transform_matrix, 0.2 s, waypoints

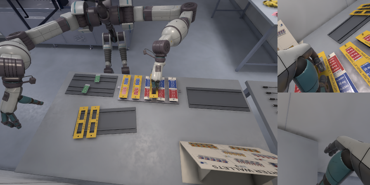R 948 -356 161, 0 0 -100, 86 -51 0, 119, tips 21 -14 152, 30 130 154, 6 130 154. L 754 345 63, 3 0 -100, -98 17 -3, 3, tips 24 -40 133, 27 -73 136, 9 -54 87. Base. Camera 1284 214 761, -57 2 -82, 8 100 -3
right matrix: 0.506 0.863 -0.004 0.948 0.863 -0.506 -0.001 -0.356 -0.003 -0.003 -1.000 0.161; gripper: 0.119; thumb: 0.021 -0.014 0.152; index: 0.030 0.130 0.154; middle: 0.006 0.130 0.154
left matrix: -0.172 -0.985 0.027 0.754 -0.985 0.172 0.001 0.345 -0.005 -0.026 -1.000 0.063; gripper: 0.003; thumb: 0.024 -0.040 0.133; index: 0.027 -0.073 0.136; middle: 0.009 -0.054 0.087
base: 0.000 0.000 0.000

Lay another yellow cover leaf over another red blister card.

right matrix: 0.498 0.867 -0.003 0.949 0.867 -0.498 -0.003 -0.356 -0.004 -0.002 -1.000 0.160; middle: 0.006 0.130 0.155
left matrix: -0.178 -0.984 0.018 0.748 -0.984 0.178 0.005 0.356 -0.008 -0.017 -1.000 0.054; gripper: 0.002; thumb: 0.024 -0.041 0.133; index: 0.027 -0.073 0.135
